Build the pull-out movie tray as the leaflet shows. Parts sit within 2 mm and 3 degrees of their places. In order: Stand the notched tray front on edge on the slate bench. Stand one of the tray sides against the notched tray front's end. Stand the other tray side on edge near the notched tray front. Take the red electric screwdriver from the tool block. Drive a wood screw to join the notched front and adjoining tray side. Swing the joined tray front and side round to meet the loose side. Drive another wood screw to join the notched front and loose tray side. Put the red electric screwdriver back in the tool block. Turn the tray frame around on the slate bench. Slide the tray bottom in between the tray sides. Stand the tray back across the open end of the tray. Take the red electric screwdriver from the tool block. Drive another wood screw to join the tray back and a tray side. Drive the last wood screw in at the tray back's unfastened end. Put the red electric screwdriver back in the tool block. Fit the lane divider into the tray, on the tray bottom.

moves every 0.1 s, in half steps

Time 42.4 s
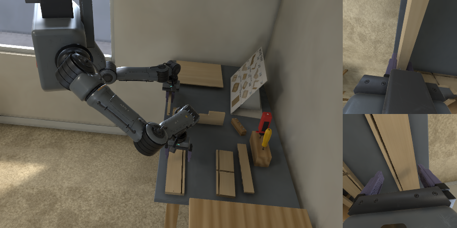C537 R530783537504600503401504513094e498694471 L520780650500600499600500494019e435725626

R490504500493484510500e521482526
R496502499496494505500
hold
hold
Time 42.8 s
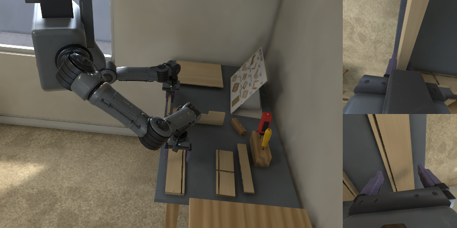C537 R529784537499600500400499505094e501691474 L520780650500600499600500494019e435725626

hold
hold
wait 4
R502514501 L500502500
R502530501500502497500 L500508500
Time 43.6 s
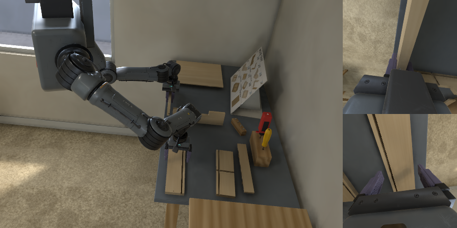C537 R529786537499600500400500505094e500692475 L520781649500600499600500494019e435725626

R502538501 L499514502
R500540500 L500520503503500500500
R502530501 L500522503
R500520500 L500522503
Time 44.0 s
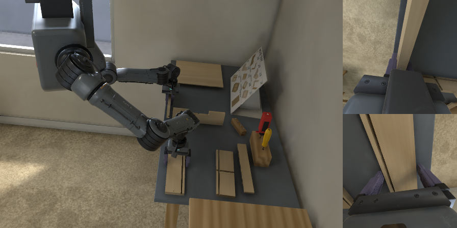C537 R529793537500600500400500506094e499695477 L520786650500600499600500494019e436725624

L500520503503498500500
R500502500 L502516501
L502510501
L502506501
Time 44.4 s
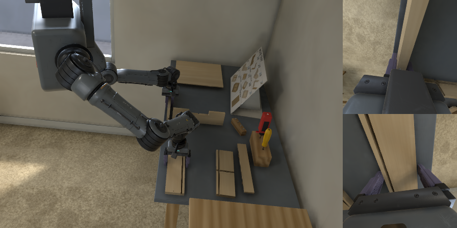C537 R529794537500600500400500506094e499695477 L520789650500600500600500495019e436725623

hold
L500500500
R502500501500500500460
R502500501500500500460
R500500500500500500460
hold
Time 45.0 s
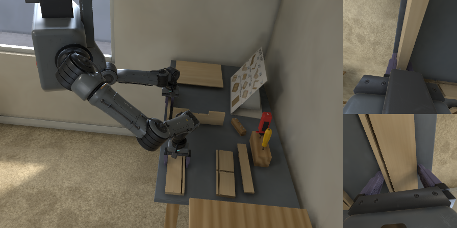C537 R529794537500600500400500506090e499695477 L520790650500600501600500495019e436725623

R500500500500500500460
R500500500500500500490
R500500500500500500490
R500500500500500500490
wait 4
L500498500500500500523
hold
hold
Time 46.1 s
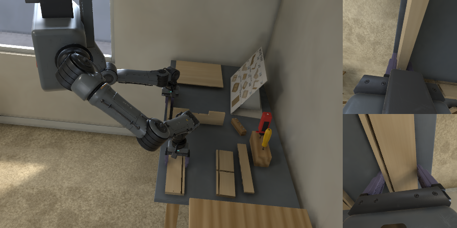C537 R529794537500600500400500506085e499695477 L520789650500600500600500495019e436725623

hold
hold
hold
R500492500 L499490502
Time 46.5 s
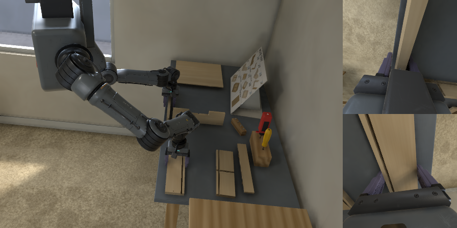C537 R529794537500600500400500506085e499695477 L520789650500600501600500495042e436725623

R500480500 L500472500
R499466502 L500446500
R492452501 L503422500
R473458499 L502410501
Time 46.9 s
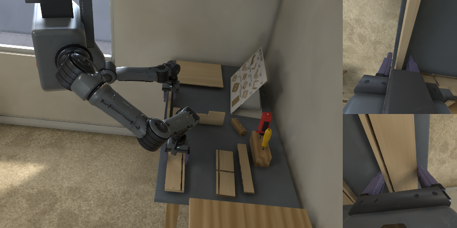C537 R528788537501600500400501506085e499693475 L520778650500600501600500495042e435725627

R450482497 L503408500
R438500496 L512434497
R448508496 L534478495
R471506498 L538502493
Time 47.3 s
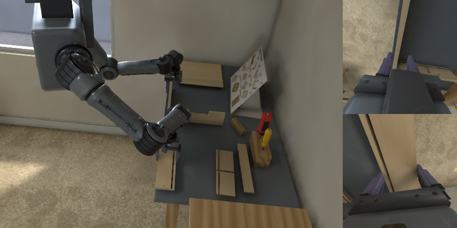C537 R517786537501600500400501506085e497694470 L523765650500600501600500495042e438722632

R490502497 L524504495
L506502499
hold
hold
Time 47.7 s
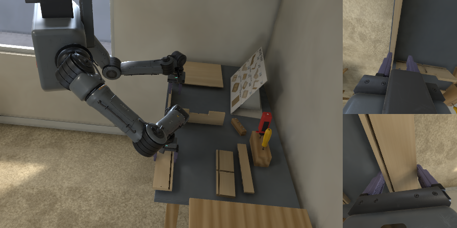C537 R515787536500600500400500506085e496695469 L526765649500600500600500495042e441721631

hold
hold
R503496500
hold
hold
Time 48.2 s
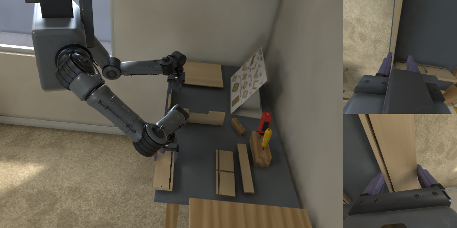C537 R516786536500600500400500506085e496695469 L526765649500600501600500495042e441721631

hold
B500501499
B502505492
B505512479
B508520465
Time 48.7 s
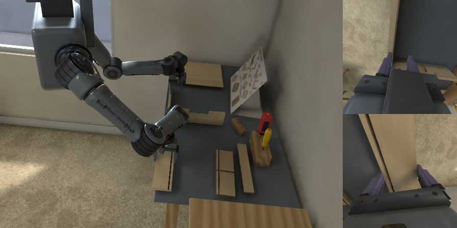C537 R515786535500600500400500509085e494695469 L529765648500600500600500492042e443721633

B510527452
B513533441
B515537433
B516539429
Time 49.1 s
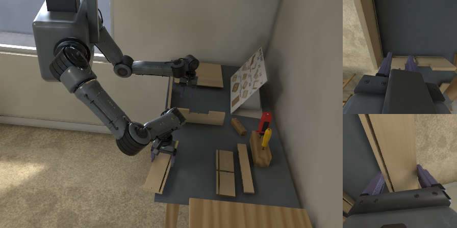C537 R512786531500600500403500526085e480695470 L545765640500600501597500475042e458721640

B517539429
B516538432
B514535438
B512530447
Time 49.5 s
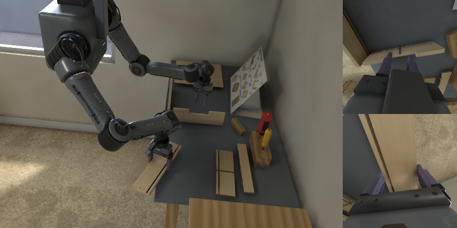C537 R508786527500600500411501546085e464695474 L563765627500600501589500455042e478721644

B509523458
B506515472
B503507486
hold
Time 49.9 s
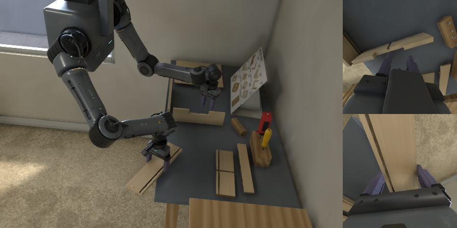C537 R506786526500600500416500554085e457695476 L570765620500600501585500447042e487721645

hold
hold
hold
R526486499503510492500 L494482485500494497500
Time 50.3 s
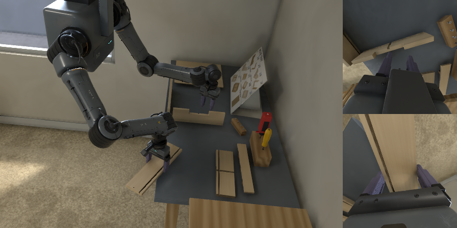C537 R506786526500600500416500554085e457695476 L570765619500600500585500447042e487721645

R554474496506520485500 L483462467502486494500
R582460492511532476500 L476440446502476491500
R602450495515542466500 L474426432501468488500
R606444495519544465500 L477422425501466488500
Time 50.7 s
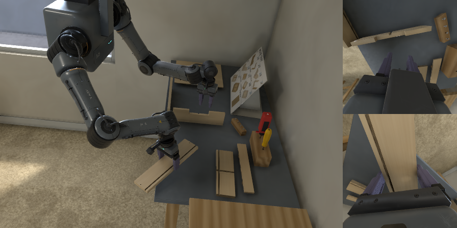C537 R523779525519598506431509572085e455693474 L565753608507600502593494463042e488721648

R602446497523544467500 L481426420501468488500e532476494
R598448497527544468500 L487428418500468487500e521482473
R592448497531542469500 L493432417497466488500e509488454
R586450500534540468500 L497436415497466488500e511484443
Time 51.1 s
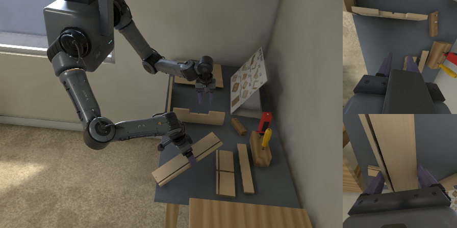C537 R544767524545588514461505592085e452694472 L562737591516599505598485487042e493716643

R580450503536538469500 L504438412496466485500e519472442
R576452505539536469500 L511442410496466485500e529460442
R571454506542534471500 L516448409495468486500e533450440
R564456506543532473500 L522452411494470485500
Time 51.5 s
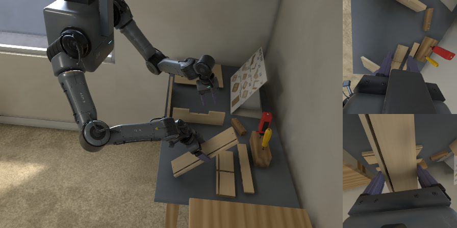C537 R561757525568570522487483598085e448698473 L564724571525597508596474512042e499708630

R560456508546530472500 L523458417492472487500
R553458513548526473500e487532520 L519470439494478491500
R548460513551524473500e491532526 L513482462498486493500
R542462514552520474500 L508492483
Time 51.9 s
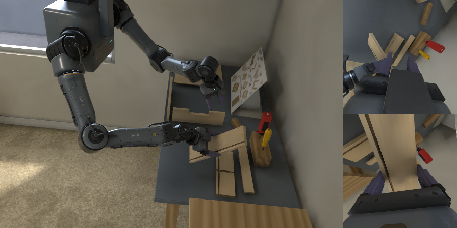C537 R573748527585546527500450586085e445705477 L568718557531595510590468529042e503698619

R535464517554518476500 L502498494
R528464516554514476500
R524466515554510476500
R519470517555508477500
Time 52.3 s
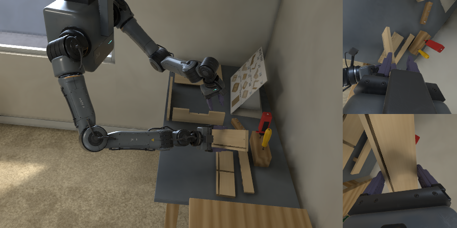C537 R579741530593522530498422563085e444714487 L568717556531595510590467529042e503697618

R514472518555504477500
R507472520555500477500e502532554
R501474521555498477500e503528555
R496478522553496477500e505526556
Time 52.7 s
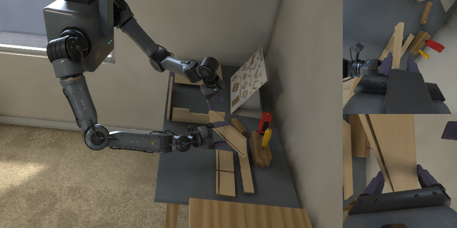C537 R582735534595492531484405525085e444721499 L568717556531595510590468529042e503697618

R491480521549492479500
R494486515535492484500
R496490509521496489500
R499494504509498494500
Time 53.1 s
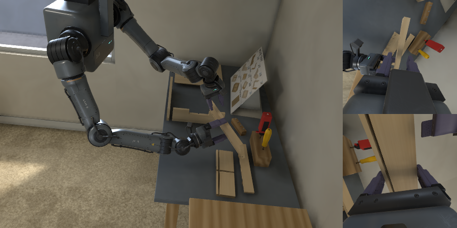C537 R580731538590468529469405492085e445724508 L568717556531595510590467529042e503697618

hold
hold
R500498500
hold
hold
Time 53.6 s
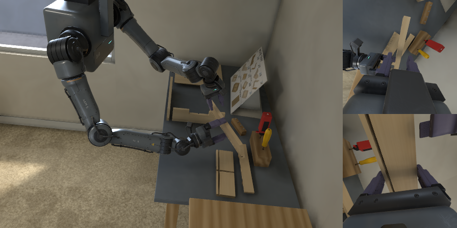C537 R580731538590468529469405491085e445724508 L568717556531595510590467529042e503697618

hold
L504516501498500499500
L509534504
L514550505
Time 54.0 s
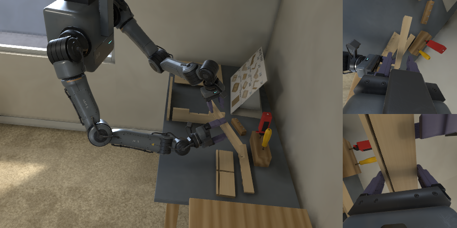C537 R580731538590468529469405491085e445724508 L570722557531594509590467529042e502699619

L519558505
L519560505
L518554506498502499500
L515540504
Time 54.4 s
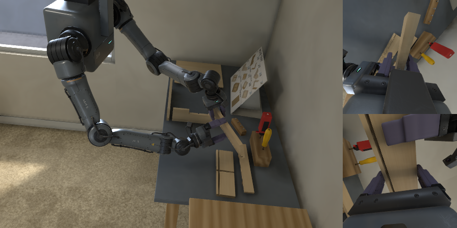C537 R580731538590468529469405491085e445724508 L573734558531595509590467529042e499702618

L509524502
L506510499
hold
L500500500
L500500500500500500460
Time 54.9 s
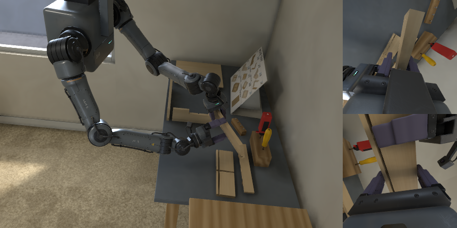C537 R580731538590468529469405491085e445724508 L574737558532594508590467528042e498703618

L500500500500500500460
L500500500500500500460
L500500500500500500463
hold
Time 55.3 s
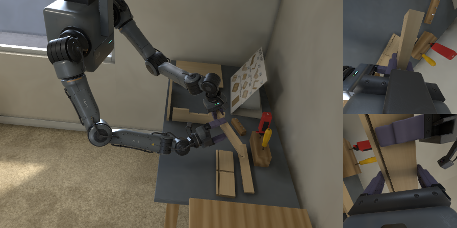C537 R580731538590468529469405491085e445724508 L574737558532594508590467529019e498703618

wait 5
R500500500501500498510
hold
R502498501
hold
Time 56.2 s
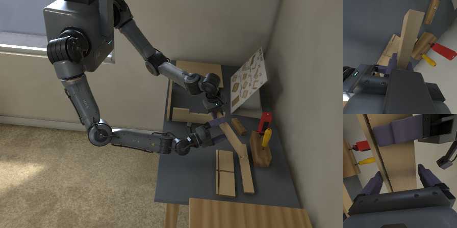C537 R580731538590467529468406490094e445724509 L574738558532594509590467528019e498703618

R491506496
R472512491
R452518484498500503500
R437522474493502502500
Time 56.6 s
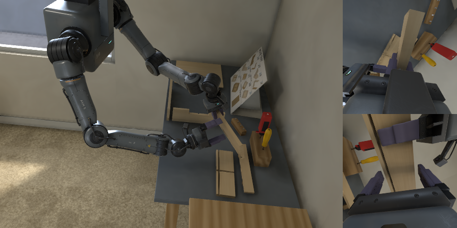C537 R575733536590468529469405491094e439726506 L574737558532594509590467528019e499703618

R437518464474506505470 L499506512500504500500
R452508454444512510500 L499522534503514502500
R468496446424514515500e458452393 L498544562507528508500
R475492443415510516500 L499562584509542512500
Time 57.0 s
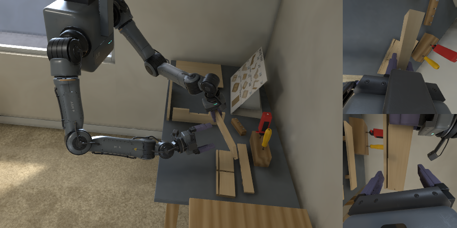C537 R564736528594482530475406521093e426721489 L574741563531595508593468520019e497708624

R475492443412504516500 L499572594510550513500
R474496445415496516500 L498572589513554512500
R474496445418490515500 L499566574510556513500
R474496445419486517500 L501562561509558514500
